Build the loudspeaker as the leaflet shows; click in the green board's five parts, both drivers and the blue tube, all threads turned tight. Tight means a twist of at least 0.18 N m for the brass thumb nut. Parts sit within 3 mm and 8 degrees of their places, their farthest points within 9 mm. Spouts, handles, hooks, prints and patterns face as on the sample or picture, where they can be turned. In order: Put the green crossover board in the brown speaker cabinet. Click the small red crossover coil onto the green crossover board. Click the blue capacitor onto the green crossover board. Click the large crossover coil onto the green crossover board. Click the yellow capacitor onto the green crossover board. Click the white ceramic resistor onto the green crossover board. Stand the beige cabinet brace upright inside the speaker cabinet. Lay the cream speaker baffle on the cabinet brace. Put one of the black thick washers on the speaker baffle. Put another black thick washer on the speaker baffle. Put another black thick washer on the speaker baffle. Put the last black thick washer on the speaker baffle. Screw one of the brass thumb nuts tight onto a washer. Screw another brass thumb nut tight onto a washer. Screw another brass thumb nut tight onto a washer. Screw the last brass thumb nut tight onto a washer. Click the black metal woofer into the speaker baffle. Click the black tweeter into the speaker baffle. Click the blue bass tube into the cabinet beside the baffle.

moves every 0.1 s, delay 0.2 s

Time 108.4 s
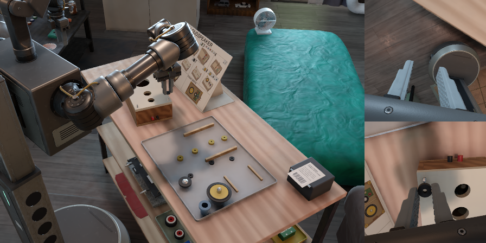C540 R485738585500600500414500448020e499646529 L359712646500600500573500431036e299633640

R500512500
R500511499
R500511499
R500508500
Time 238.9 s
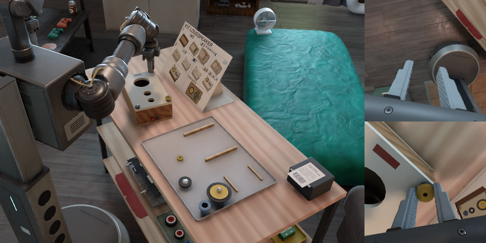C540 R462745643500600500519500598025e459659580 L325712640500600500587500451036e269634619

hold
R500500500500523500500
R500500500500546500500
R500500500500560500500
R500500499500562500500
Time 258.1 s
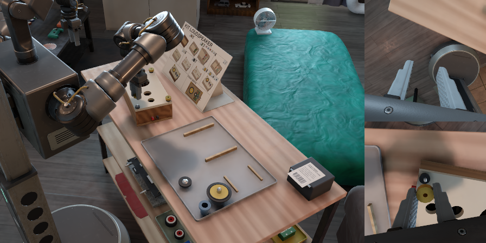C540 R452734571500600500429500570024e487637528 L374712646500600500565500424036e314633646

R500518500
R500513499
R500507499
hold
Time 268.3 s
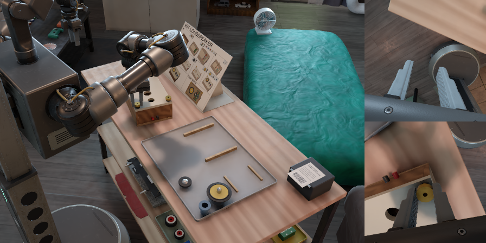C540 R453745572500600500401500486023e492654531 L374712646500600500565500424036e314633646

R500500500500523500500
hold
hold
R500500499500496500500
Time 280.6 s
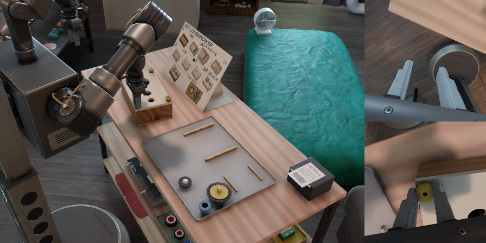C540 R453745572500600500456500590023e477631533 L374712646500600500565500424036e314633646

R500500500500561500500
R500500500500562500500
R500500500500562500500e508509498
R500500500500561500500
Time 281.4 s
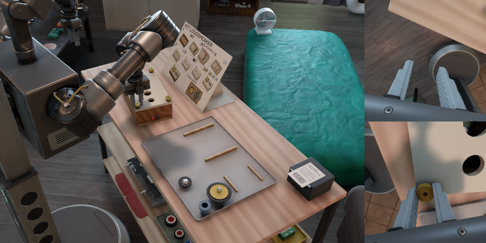C540 R453746571500600500591500540023e483638532 L374712646500600500565500424036e314634646

R500500500501562500500e507509498
R500500500501562500500
R500500500500561500500
R501500500500562500500e506509499
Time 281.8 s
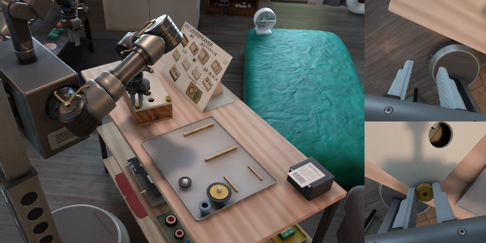C540 R452746571500600500595500470023e485641532 L374712646500600500565500424036e314633646

R501500500500562500500
R501500500500562500500
R500500500500562500500e505509499
R500500500500562500500
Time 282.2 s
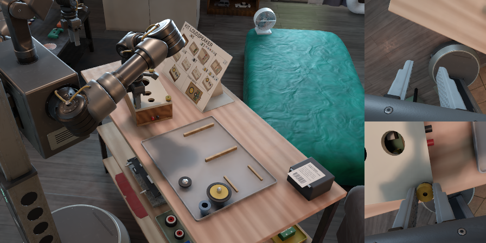C540 R452746571500600500542500409023e488645531 L374712646500600500565500424036e314633646

R501500500500559500500
R501500500500547500500
R500500500500533500500
R500500499500527500500e500501500
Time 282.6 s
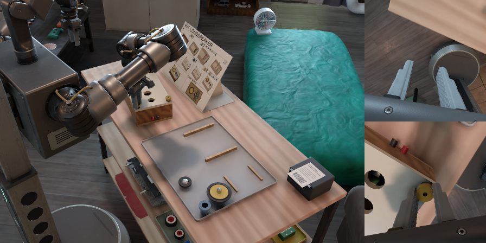C540 R452746572500600500462500407023e490649531 L374712646500600500565500424036e314633646

R500500499500528500500
R500500499500530500500
R500500499500529500500
R500500499500520500500
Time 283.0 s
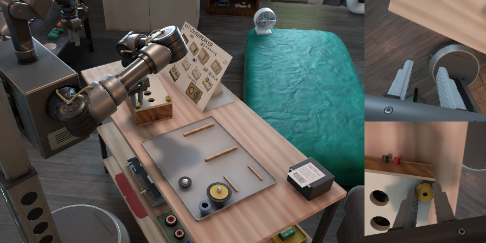C540 R453746572500600500424500435023e490650531 L374712646500600500565500424036e314633646

hold
R500500499500503500500
hold
hold
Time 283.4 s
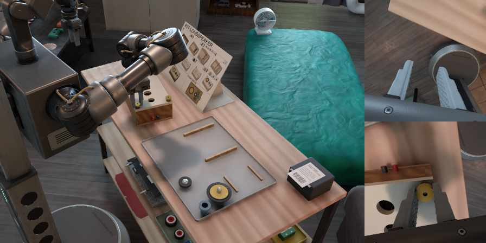C540 R453746572500600500412500452023e491652531 L374712646500600500565500424036e314633646

R500500499500501500511
hold
hold
R500500500
R500494500
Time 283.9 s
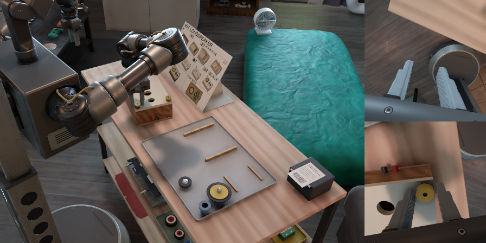C540 R453746571500600500412500453034e491652531 L374712646500600500565500424036e314633646

R501484499
R509479488
R521481472e517482469
R532491456500500500497
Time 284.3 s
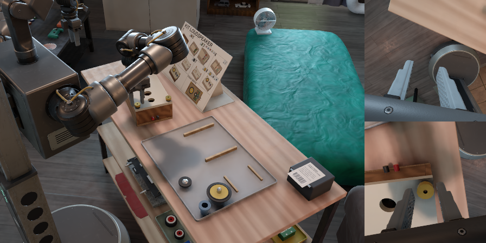C540 R453742571500600500411500453034e491650530 L374712646500600500565500424036e314633646

R539499448
R541505445500500500497
R542507445
R541507445e524506437
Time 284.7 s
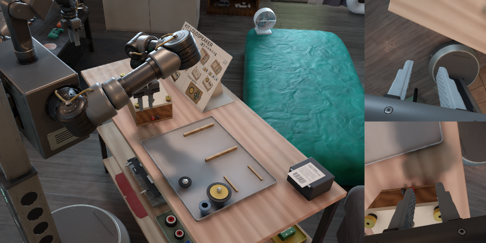C540 R466739555500600501411500454031e501646515 L374712646500600500565500424036e314633646

R540507446e520505434
R540506445
R540507445
R541507445
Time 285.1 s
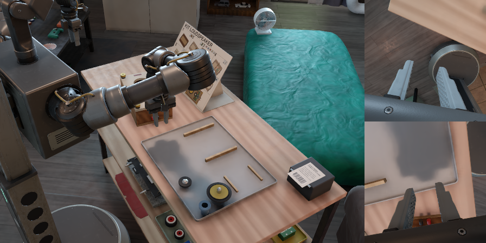C540 R480741537500600501411500453031e512649490 L374712646500600500565500424036e314633646

R541507446
R541506445e495513431
R541506445e490512435
R541506445
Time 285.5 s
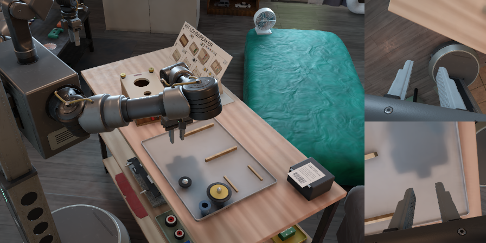C540 R499745513500600501411500453031e516654462 L374712646500600500565500424036e314633646

R541507446
R540507446
R541507445
R540507447
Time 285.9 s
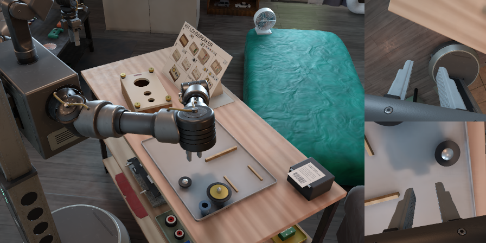C540 R513747495500600501411500453031e512660437 L374712646500600500565500424036e314634646

R538509450
R532512458e489508481
R523514471e494505490
R513511485
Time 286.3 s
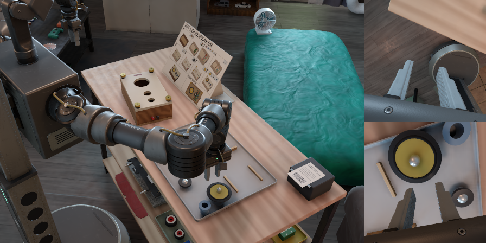C540 R530750472499600501411500454031e505668421 L374712646500600500565500424036e314634646

hold
hold
R501499501
hold
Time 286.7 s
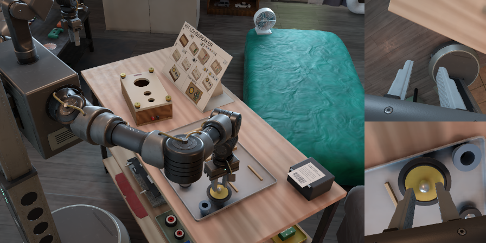C540 R535754466500600501412500453031e504669417 L374712646500600500565500424036e314634646

hold
R500500500
hold
R499503500
R500508500
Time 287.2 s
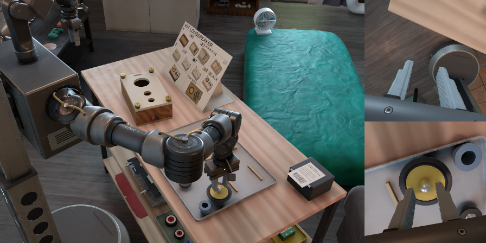C540 R535754466500600500411500453031e504669418 L374712646500600500565500424036e314633646

R500512500
R501513500
R500510500
hold
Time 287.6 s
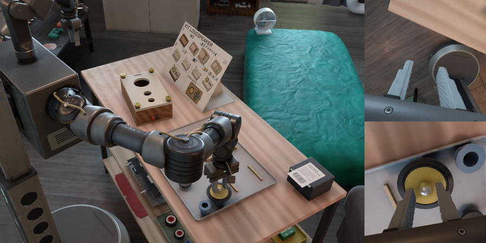C540 R535757467500600500411500454031e504670418 L374712646500600500565500424036e314633646

hold
R500500500
R500500500500501500469
hold
hold
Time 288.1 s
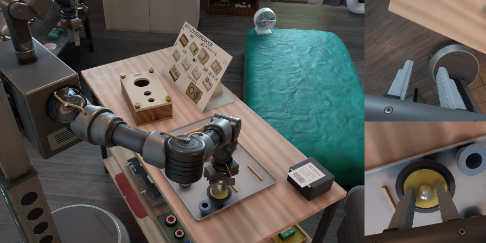C540 R535759467500600500411500454031e504671418 L374712646500600500565500424036e314633646

hold
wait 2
R500496500
R500489500
R500482500
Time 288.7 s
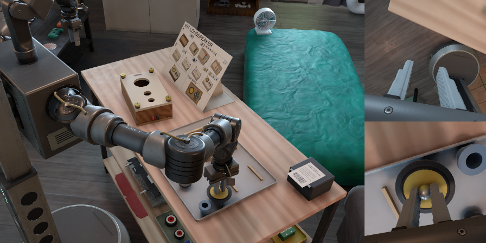C540 R535759466500600500411500454016e504671418 L374712646500600500565500424036e314633646

R499480500
R499483501
hold
R500496500
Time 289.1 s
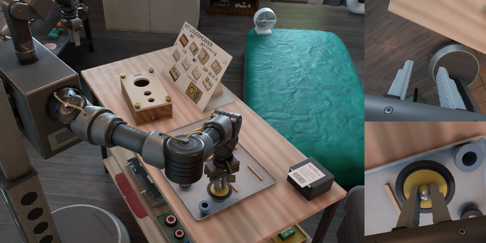C540 R535754466500600500411500454016e504670418 L374712646500600500565500424036e314633646

hold
hold
R495494510
R489489523
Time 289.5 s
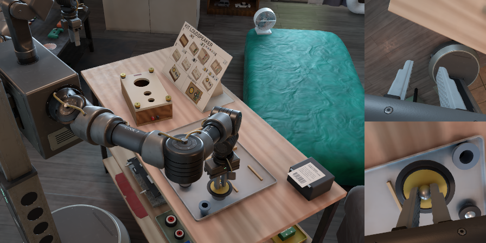C540 R535752466500600500411500454016e503669417 L374712646500600500565500424036e314633646

R482482540500499500500
R476477552e516478534
R472474560e517470541
R470473561e515464548
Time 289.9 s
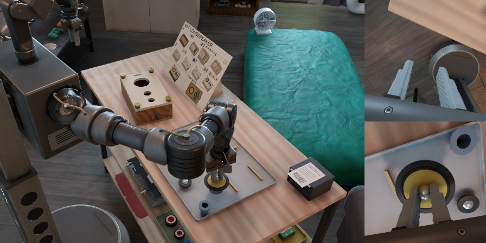C540 R532749474500600500411500454016e506667421 L374712646500600500565500424036e314633646

R470473562e513466552
R471473562e511470555
R471473562e506468558
R470473562e500463561
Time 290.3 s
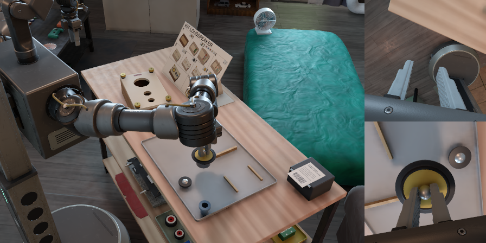C540 R520740497500600500411500454016e511654439 L374712646500600500565500424036e314633646

R470475563500499500500e496466563
R470478563e494475564
R469483565e492482566
R469488566e489487567
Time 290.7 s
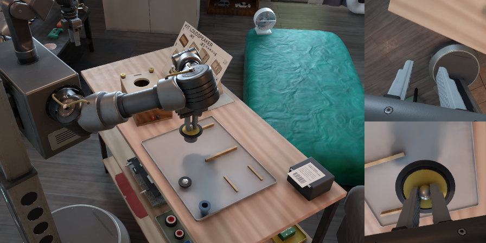C540 R508730521500600500411500454016e512642463 L374712646500600500565500424036e314633646

R469493566e486492568
R469496566e482496567
R469498565e478499565
R469498566e474501564
